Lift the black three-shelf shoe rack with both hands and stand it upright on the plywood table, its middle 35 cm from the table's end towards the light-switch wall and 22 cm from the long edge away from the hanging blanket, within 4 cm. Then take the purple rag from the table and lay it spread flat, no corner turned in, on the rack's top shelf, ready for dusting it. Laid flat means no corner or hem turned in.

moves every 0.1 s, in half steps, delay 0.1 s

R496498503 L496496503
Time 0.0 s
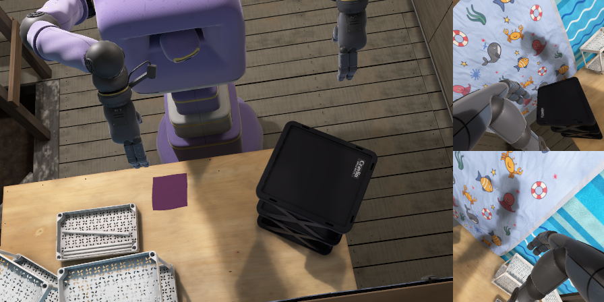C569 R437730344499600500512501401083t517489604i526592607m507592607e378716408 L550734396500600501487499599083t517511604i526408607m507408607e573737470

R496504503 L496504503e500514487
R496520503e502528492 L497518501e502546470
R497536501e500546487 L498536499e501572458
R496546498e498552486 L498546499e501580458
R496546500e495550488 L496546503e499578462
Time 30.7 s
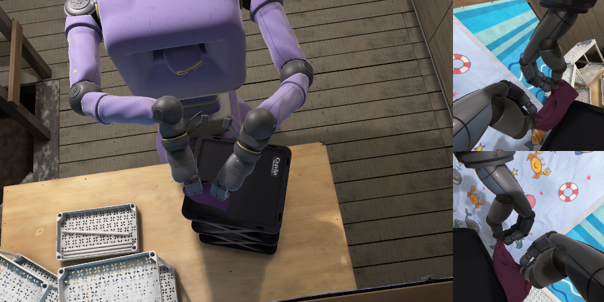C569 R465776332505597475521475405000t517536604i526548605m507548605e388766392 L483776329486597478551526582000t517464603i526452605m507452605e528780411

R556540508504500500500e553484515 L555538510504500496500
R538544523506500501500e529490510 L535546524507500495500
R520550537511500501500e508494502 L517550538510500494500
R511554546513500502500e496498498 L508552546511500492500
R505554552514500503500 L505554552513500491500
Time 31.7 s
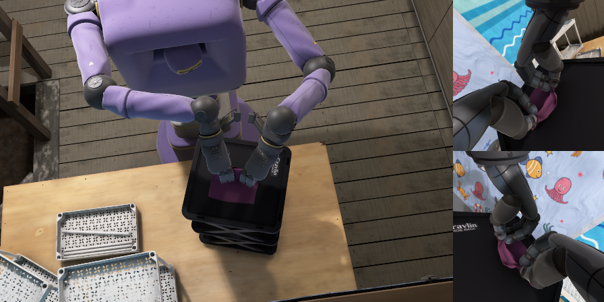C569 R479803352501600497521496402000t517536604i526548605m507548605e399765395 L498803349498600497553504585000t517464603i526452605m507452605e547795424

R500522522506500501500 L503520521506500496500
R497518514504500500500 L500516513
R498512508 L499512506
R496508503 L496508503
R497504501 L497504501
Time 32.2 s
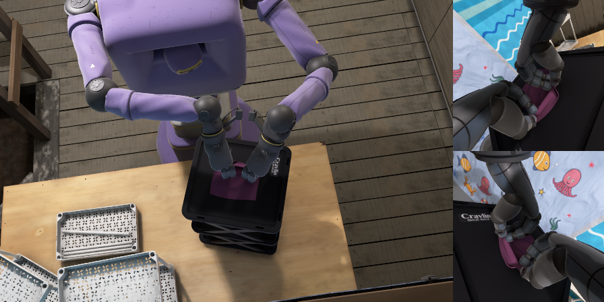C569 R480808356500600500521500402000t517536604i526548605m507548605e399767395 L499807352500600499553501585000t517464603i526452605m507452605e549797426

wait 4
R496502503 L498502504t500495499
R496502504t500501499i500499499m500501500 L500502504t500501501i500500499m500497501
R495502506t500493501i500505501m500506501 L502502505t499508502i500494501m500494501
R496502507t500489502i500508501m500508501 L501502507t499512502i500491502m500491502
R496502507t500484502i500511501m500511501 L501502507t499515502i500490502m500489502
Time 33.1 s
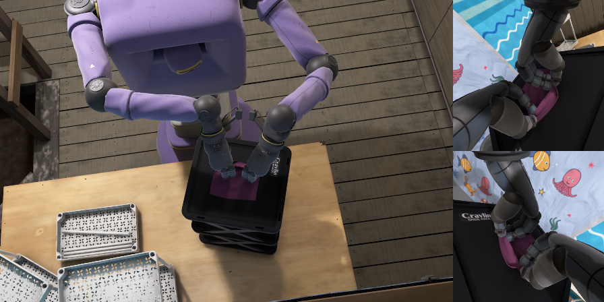C569 R479808356501600500521500402000t517535604i526549605m507549605e398767395 L499807353500600499553501585000t517465604i526451605m507451605e549797426

R496502507t500486501i500510501m500510501 L501504507t500514501i500493501m500490501
R495504506t500483501i500512501m500512501 Lt500515501i500493501m500488501
R495504506t499486500i500506500m500510500 L500504504t500513500i500495500m500490500
R495504506t500485500i500507500m500511500 L502504505t500515500i500494500m500488500
R496504504t500487499i500506500m500510500 L504504506t500513499i500496500m500489500
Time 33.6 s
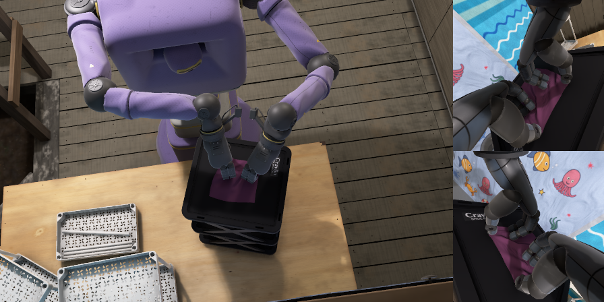C569 R479807358501600500521500402032t517516605i526564606m507564606e398767395 L500807354500600499553501585029t517483605i526438606m507438606e550797427

R496504504t500489499i500506500m500510500 L502504505t500512499i500496500m500488499
R496502504i500505500m500509500 L502504505m500490499
R496502503t500504501 Lt500506500i500501500m500495500
Rt500508501i500500501m500504500 L500504504t500495501i500506500m500502500
Rt500508501 Lt500489500i500510499m500506500
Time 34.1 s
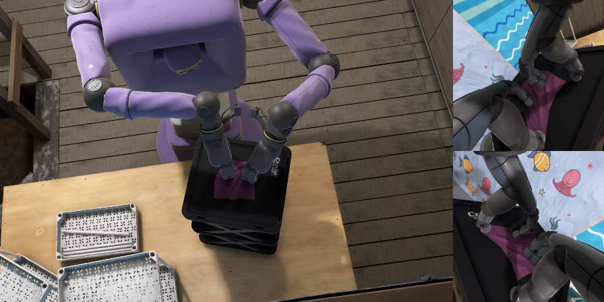C569 R479808359501600500521500402052t517505605i526572606m507572606e397767395 L500807354500600499553501585046t518491605i526430606m507430606e550798428

Rt500508500i500497501m500501500 Lt500487500i500510499m500506500
Ri500496501m500500501 Lt500489499i500509499m500505500
Rt500506500i500495501m500499501 Lm500503500
Ri500495500m500499500 Lt500498500m500502500
R496500503t500501500i500495500m500499500 L497500501t499501501i500503500
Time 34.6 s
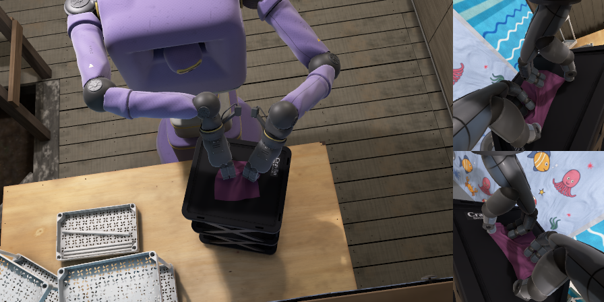C569 R479807358501600500521499402042t517514605i526571607m507571607e397767395 L501807355500600499553501585022t518478604i526440605m507440605e551798428

R496492504t500499500i500495500m500499500 L499490502t499502501i500502501m500500501
R494476504i500495500m500499500 L501476503m500500501
R488450505t500498500i500497500m500499500 L505452503m500500501
R480432513i500499500 L513432504t500508500i500491500m500491500
R471422517 L526422506
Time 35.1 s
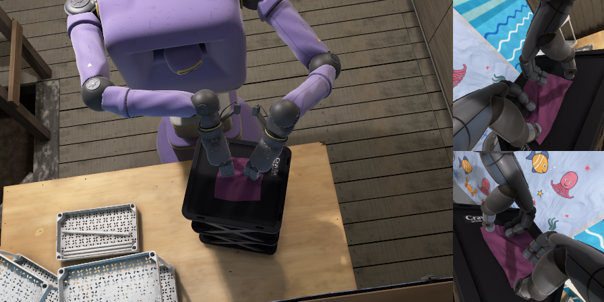C569 R478801359500600500521500402039t517513606i526568607m507568607e396762395 L502800355500600500553500585023t517480605i526441606m507441606e551793426

R464424518 L532426507i500492500m500492500
R470442516 L527444504
R479462512 L518464504500502500500
R490482506 L507482504
hold
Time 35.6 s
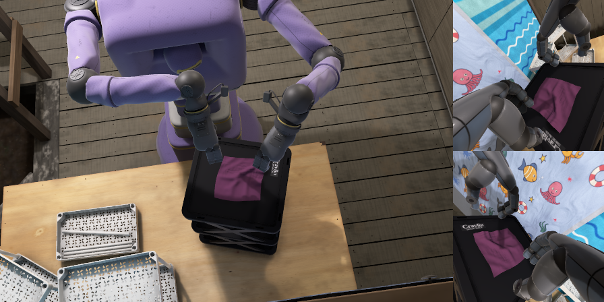C569 R471786362500600500521500402040t517512606i526568607m507568607e391755395 L509786355500600500553500585039t517487605i526432606m507432606e552786426

hold
hold
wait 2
R495498502 L495498502
R492498503 L492498503
hold
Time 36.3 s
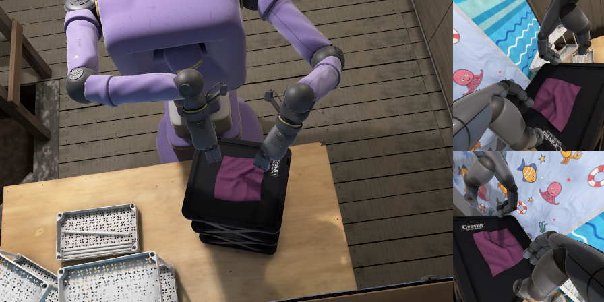C569 R471786362500600500521500402040t517512606i526568607m507568607e390755395 L509786355500600500553500585040t517487605i526432606m507432606e551786425

hold
hold
L496502500500496500500t500501500i500499500m500499500
L492510498500490500500t500506500i500495500m500495500
L487520496500484500500i500495500m500495500
L482528491497480501500t500505500i500495500m500495500
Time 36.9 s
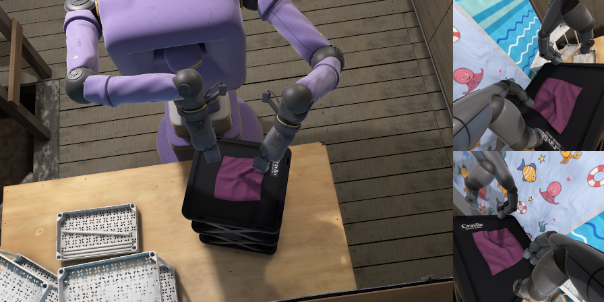C569 R470786362500600500520500402040t517512606i526568607m507568607e390755395 L508788355500600500549500587045t517490605i526429606m507429606e551787425

L480534490497478501500t500506500i500494500m500494500
L479536489497476501500
L479536489500476500500t500508500i500492500m500492500
L482534491500478500500t500504500i500496500m500496500
L486532493498482499500t500505500i500495500m500495500
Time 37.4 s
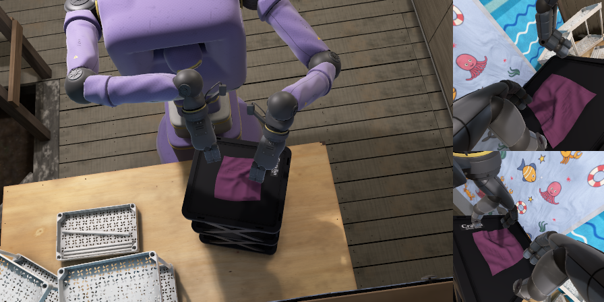C569 R470786362500600500520500402040t517512606i526568607m507568607e390755395 L503797352499600498531502595060t517497605i526422606m507422606e549792425

L488532496498488499500
L494530499
L497526501
L499518502
L498510504t500503500i500497500m500497500
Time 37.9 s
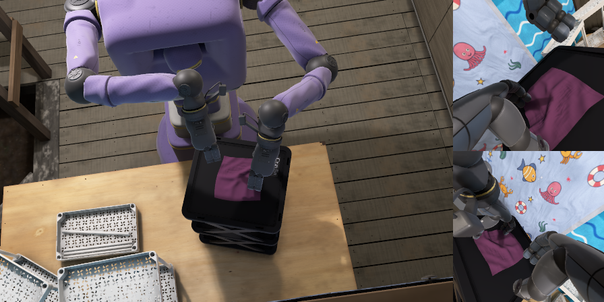C569 R470786362500600500521500402040t517512606i526568607m507568607e390755395 L501806350500600497522503597069t517502605i526417606m507417606e548797426

L499504506
L499504506t500505500i500496500m500496500
L499504506t501505500i500497500m500497500
L500504509t501506499i500495500m500495500
L500504509t501505498
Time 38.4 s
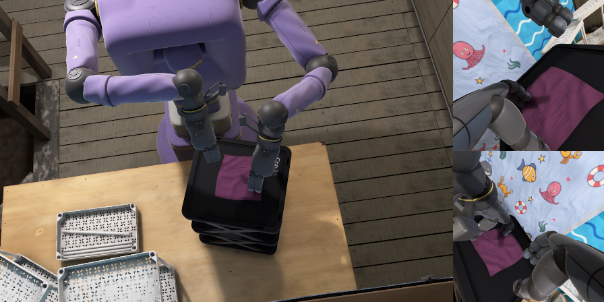C569 R470786362500600500521500402040t517512606i526568607m507568607e390755395 L501807351500600497522503597080t516508605i526413607m507413607e549797426

L500504509
L499502506
hold
hold
Lt501499500
L498494504t501498501
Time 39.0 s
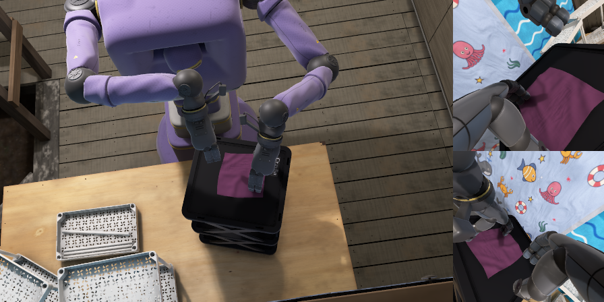C569 R470786362500600500521500402040t517512606i526568607m507568607e390755395 L502807351500600497522503597083t517512603i526410607m507410607e549798427

L498486504t501496501
L500466504t501495501e503480495
L504446511t500499501
L511430519t499501500
L518422527t499502500
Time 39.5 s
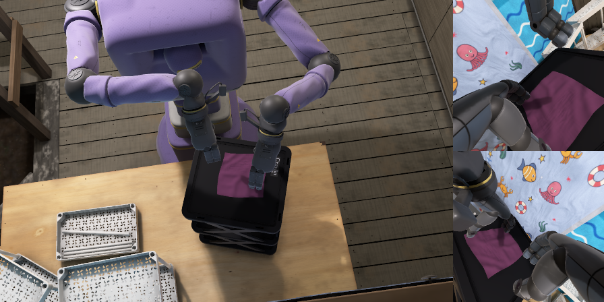C569 R470786362500600500521500402040t517512606i526568607m507568607e390755395 L503799353500600497522503597083t518509605i526409607m507409607e551792426

L521430530
L516448526
L508468515
hold
L499496502
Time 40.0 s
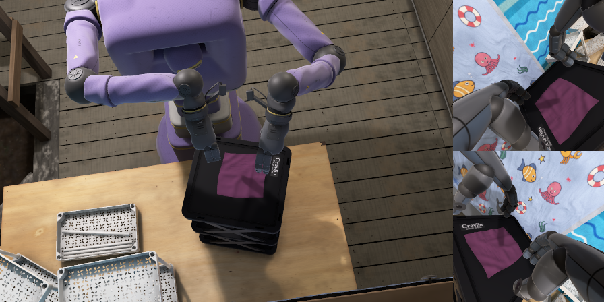C569 R470786362500600500521500402040t517512606i526568607m507568607e390755395 L507786358500600497522503597083t517510604i526409607m507409607e553787426

hold
hold
hold
hold
L496498503
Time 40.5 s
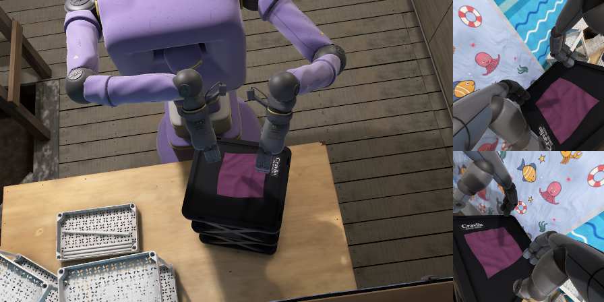C569 R470786362500600500521500402040t517512606i526568607m507568607e390755395 L507786358500600497522503597083t517510604i526409607m507409607e553787426

hold
hold
hold
hold
hold
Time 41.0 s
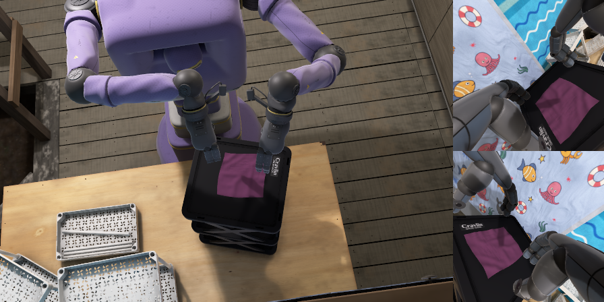C569 R470786362500600500521500402040t517512606i526568607m507568607e390755395 L507786358500600497522503598083t517510604i526409607m507409607e553787426

done
